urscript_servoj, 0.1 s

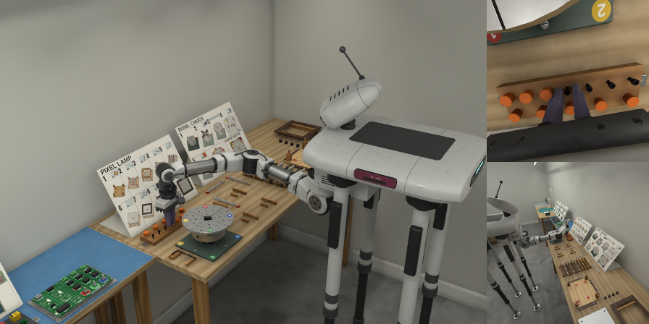R joints 13 95 -87 75 -85 94 -121, 794 252 900, -1 0 -100, -5 100 0, 16. Torso joints 581. Base. Camera -488 1559 2063, 51 -73 -45, -82 -57 -2
servoj([0.2323, 1.6619, -1.5244, 1.3111, -1.4892, 1.6444, -2.1098])
rq_move(218)
set_torso([0.581])
set_base([0.000, 0.000, 0.0000])

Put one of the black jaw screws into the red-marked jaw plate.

rq_move(254)
